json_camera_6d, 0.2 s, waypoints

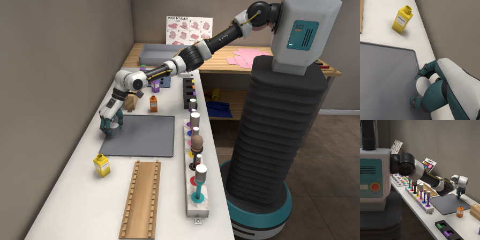R -286 41 947, -4 82 57, -60 44 -67, 38, tips 15 19 125, 24 72 126, 6 73 125, -10 41 66, -21 39 59. Base. Camera 620, 3 -82 -57
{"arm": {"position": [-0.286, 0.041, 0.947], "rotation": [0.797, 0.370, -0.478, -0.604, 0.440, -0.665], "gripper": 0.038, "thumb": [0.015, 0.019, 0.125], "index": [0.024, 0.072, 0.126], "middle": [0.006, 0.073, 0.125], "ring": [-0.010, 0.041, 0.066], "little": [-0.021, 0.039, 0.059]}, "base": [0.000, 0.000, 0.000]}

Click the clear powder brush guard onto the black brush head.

{"arm": {"position": [-0.286, 0.042, 0.947], "rotation": [0.797, 0.370, -0.478, -0.604, 0.440, -0.665], "gripper": 0.022, "thumb": [0.016, 0.035, 0.122], "index": [0.023, 0.066, 0.124], "middle": [0.006, 0.067, 0.123], "ring": [-0.010, 0.041, 0.063], "little": [-0.021, 0.039, 0.057]}, "base": [0.000, 0.000, 0.000]}
